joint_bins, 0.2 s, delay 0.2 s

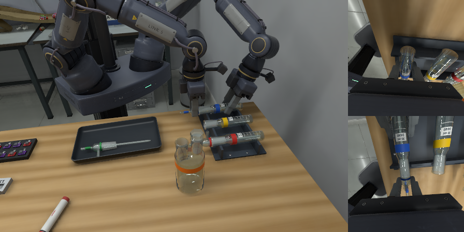R joints -19 54 14 82 -34 60 -7, 499 19 46, 0 0 -100, 83 -56 0, 23. L joints -5 57 -5 63 7 74 57, 561 113 42, -24 -36 -90, 83 -56 0, 29. Torso joints 457. Camera 968 -453 498, -63 52 -58, 66 75 -5

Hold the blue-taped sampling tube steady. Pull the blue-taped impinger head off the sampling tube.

133 119 128 142 127 122 128 0 128 128 128 128 128 128 128 0 128
